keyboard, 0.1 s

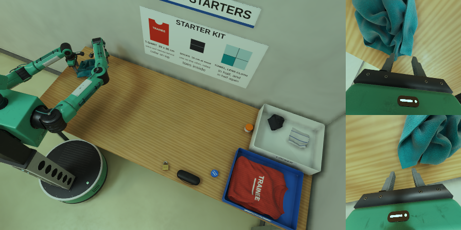R -531 1400 1269, -1 100 3, -87 -2 49, 48. L -740 1394 1187, 1 100 1, 6 1 -100, 49. Base. Camera 2303, 2 88 48, 100 -3 0

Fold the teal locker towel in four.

R> a3 f3 w1 k1 q1 z2 L> a1 f3 s1
